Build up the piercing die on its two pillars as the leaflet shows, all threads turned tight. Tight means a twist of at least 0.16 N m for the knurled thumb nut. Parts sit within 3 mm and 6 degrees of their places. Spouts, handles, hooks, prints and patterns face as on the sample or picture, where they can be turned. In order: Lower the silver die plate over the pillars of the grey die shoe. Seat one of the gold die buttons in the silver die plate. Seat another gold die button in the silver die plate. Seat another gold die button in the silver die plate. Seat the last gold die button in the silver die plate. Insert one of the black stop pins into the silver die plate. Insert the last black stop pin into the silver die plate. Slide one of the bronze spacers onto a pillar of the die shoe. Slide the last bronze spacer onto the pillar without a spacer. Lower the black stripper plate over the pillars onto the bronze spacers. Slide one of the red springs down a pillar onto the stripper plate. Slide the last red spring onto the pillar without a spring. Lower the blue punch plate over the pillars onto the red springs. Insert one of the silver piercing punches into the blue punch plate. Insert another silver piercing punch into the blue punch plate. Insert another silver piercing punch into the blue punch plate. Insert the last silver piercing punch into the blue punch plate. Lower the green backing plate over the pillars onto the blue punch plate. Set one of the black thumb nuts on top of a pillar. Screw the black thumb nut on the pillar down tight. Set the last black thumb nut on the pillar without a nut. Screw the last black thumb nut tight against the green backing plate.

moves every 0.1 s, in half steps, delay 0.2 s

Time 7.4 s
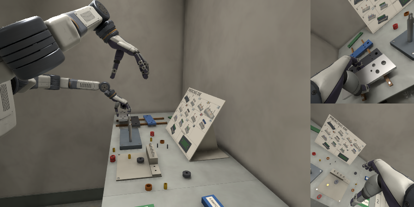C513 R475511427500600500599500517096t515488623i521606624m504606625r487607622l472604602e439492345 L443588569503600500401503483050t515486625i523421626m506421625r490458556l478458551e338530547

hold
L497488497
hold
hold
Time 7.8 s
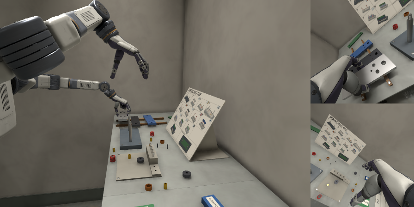C513 R475511427500600500599500517096t515488623i521606624m504606625r487607622l472604602e439492345 L443587569504600500401504483050t515486625i523421626m506421625r490458556l478458551e338530547

L504468480
L510442461
L518412439
L521404428500500500500
L525408414t501465490i499518496m500518495r500499499
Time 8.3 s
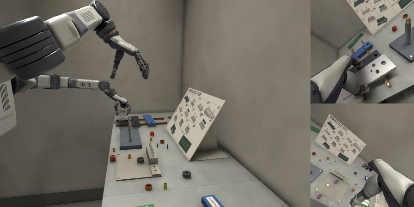C513 R475511427500600500599500517096t515488623i521606624m504606625r487607622l472604602e439492345 L444582565504600500401504483050t515486625i523421626m506421625r490458556l478458551e337528547

L528422405498500501500e527506500
L531442395e537512498
L535458388498502501500e545522496
L536476383e556528492
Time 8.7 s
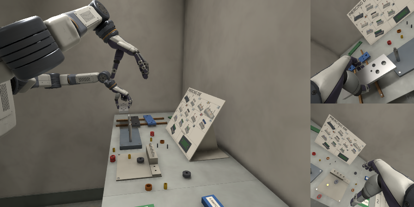C513 R475511427500600500599500517096t515488623i521606624m504606625r487607622l472604602e439492345 L449568549503600500401503483050t514486625i523421625m506421625r490457556l478458551e342529547

L536486383e560534489
L536492383e567536485
L535492381498500501500e575536480
L534492384t504465491m499517496e577530477
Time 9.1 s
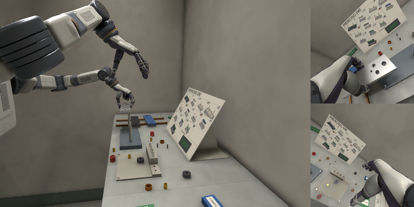C513 R475511427500600500599500517096t515488623i521606624m504606625r487607622l472604602e439492345 L457564525503600499401503484050t514486625i524421625m506421625r490457556l478458551e353535545

L533492388e577528473
L527496407e563522475
L518500433
L508508466
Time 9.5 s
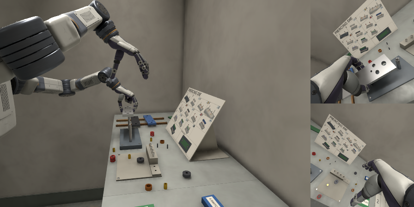C513 R475511427500600500599500517096t515488623i521606624m504606625r487607622l472604602e439492345 L463565505503600499401503484050t515486625i523421625m506421626r490457556l478458551e367541540

L501514485
L499510496
hold
hold
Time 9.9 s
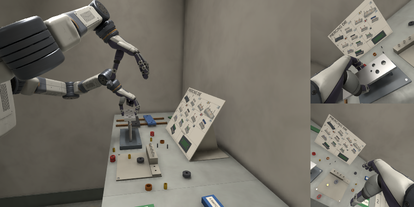C513 R475511427500600500599500517096t515488623i521606624m504606625r487607622l472604602e439492345 L464568500503600499401502484050t515486625i523421625m506421626r490457556l478458551e370543539

hold
hold
L497494499502500499500
L499496498504500501500
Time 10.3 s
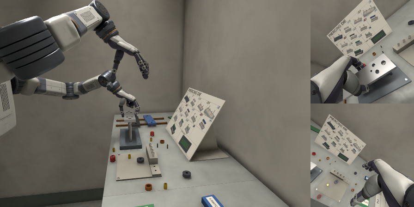C513 R475511427500600500599500517096t515488623i521606624m504606625r487607622l472604602e439492345 L464568500503600499401502484050t515486625i523421625m506421626r490457556l478458551e370543539

L499500498506498500500
L499502498
L498504501
L497504499
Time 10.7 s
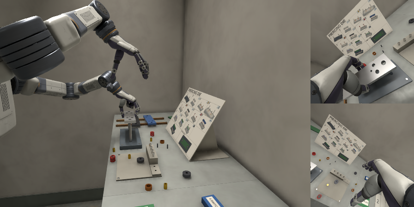C513 R475511427500600500599500517096t515488623i521606624m504606625r487607622l472604602e439492345 L464570500503600502401503483050t515486625i523421625m506421626r490457556l478458551e370543538

L498504501
L499504498
L499504498
L501500497
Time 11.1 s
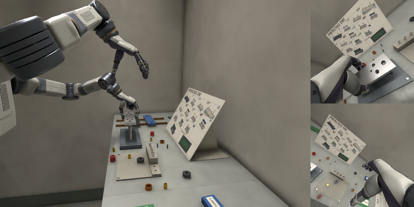C513 R475511427500600500599500517096t515488623i521606624m504606625r487607622l472604602e439492345 L464572501503600502402503483050t515486625i523421625m506421626r490457556l478458551e370544538

L499498498
L496494499
L496496499
L497500499
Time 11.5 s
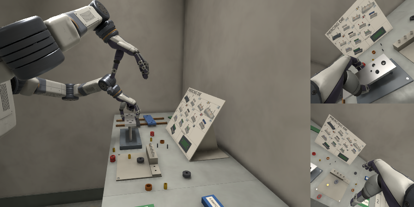C513 R475511427500600500599500517096t515488623i521606624m504606625r487607622l472604602e439492345 L464573500503600502401503483050t515486625i523421625m506421626r490457556l478458551e370545538

hold
L499496498
hold
hold
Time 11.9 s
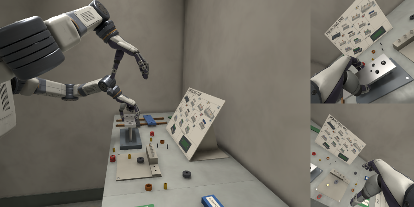C513 R475511427500600500599500517096t515488623i521606624m504606625r487607622l472604602e439492345 L464574501503600502401503483050t515486625i523421625m506421626r490457556l478458551e369545538

hold
L499510498
L499528498
L497544499
L499546498
L499544498
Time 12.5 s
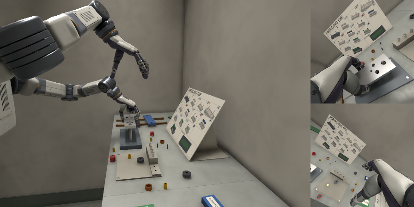C513 R475511427500600500599500517096t515488623i521606624m504606625r487607622l472604602e439492345 L464578501503600502402503483050t515486625i523421625m506421626r490457556l478458551e368547538

L499542498
L499538498500500500500
L499534498
L499524498
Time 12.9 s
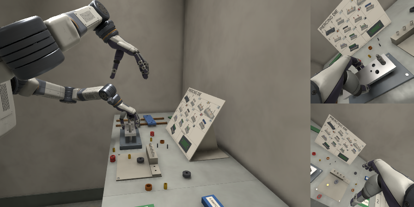C513 R475511427500600500599500517096t515488623i521606624m504606625r487607622l472604602e439492345 L464589501502600502401503483050t515486625i523421625m506421626r490457556l478458551e367550537

L499516498
L499508498
L497506499
L499502498
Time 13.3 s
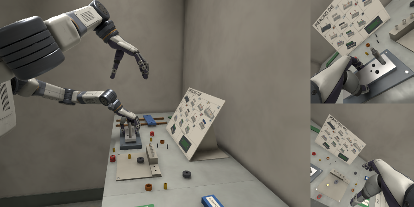C513 R475511427500600500599500517096t515488623i521606624m504606625r487607622l472604602e439492345 L464594501502600502401503483050t515486625i523421625m506421626r490457556l478458551e366552537

hold
hold
hold
L499500498t502473494i499513498m500513497
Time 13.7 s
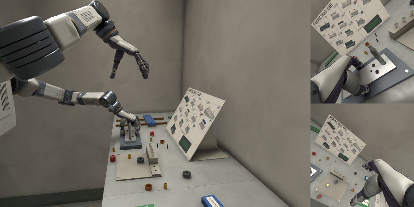C513 R475511427500600500599500517096t515488623i521606624m504606625r487607622l472604602e439492345 L464595501503600502401503483050t515486625i523421625m506421626r490457556l478458551e366552537

Lt501490499i500504500m500505499
Lt500501500i500499500m500499500
Lt500503500i500497500m500497500
L497500499t500504500i500495500m500495500
Lt501508500i500491500m500491500r500502504l500502503
Lt501505500i500495500m500495500r500501503l500501503
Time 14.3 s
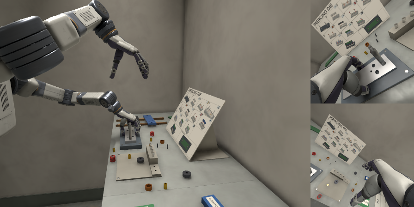C513 R475511426500600500599500517096t515488623i521606624m504606625r487607622l472604602e439492345 L464595500503600502401503483059t515491625i523417625m506417626r490457556l478458551e366553537

Lt500502500i500499500r500502506l501502506
Lt500499500r500501504l501501504
Lt500498500m500501500l500500503
Lr500500502l500500502
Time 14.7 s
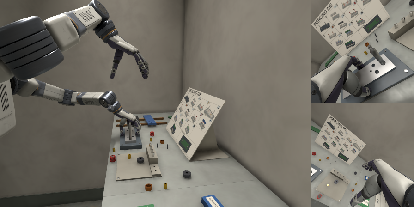C513 R475511426500600500599500517096t515488623i521606624m504606625r487607622l472604602e439492345 L464595500503600502401503483066t515494625i523413626m506413626r490460562l478460556e366553537

Lr500500502
Lr500500502
Lr500500502l501500501
Lr500500502
hold
L501502502l500501501
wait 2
